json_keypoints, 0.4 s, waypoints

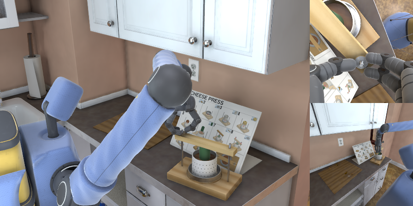R 565 -125 1120, 0 0 -100, -95 30 0, 15, tips 0 -21 159, 15 16 160, -15 16 160. Base. Camera -139 -1287 1826, 41 83 -39, 89 -46 -3
{"arm": {"points": [564.7, -125.5, 1239.7, 581.1, -130.3, 1119.7, 548.0, -119.9, 1119.7], "thumb": [0.0, -21.0, 158.6], "index": [15.2, 16.4, 160.2], "middle": [-15.2, 16.0, 160.3]}, "base": [0.0, 0.0, 0.000]}

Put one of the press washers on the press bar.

{"arm": {"points": [564.9, -126.1, 1237.5, 574.5, -128.7, 1117.5, 555.4, -122.7, 1117.5], "thumb": [0.0, -19.0, 157.6], "index": [15.2, 13.7, 158.7], "middle": [-15.2, 13.3, 158.8]}, "base": [0.0, -0.2, 0.000]}
